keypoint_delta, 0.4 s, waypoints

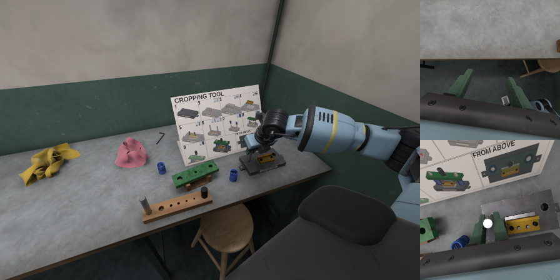R 170 461 494, -14 91 39, 94 0 33, 15. L -469 400 43, -5 89 46, 99 0 10, 68. Base. Head -32 39. Camera 546, 0 63 78, 100 0 0

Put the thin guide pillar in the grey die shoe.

R500510500515501505486500495 L500500500 B500500500
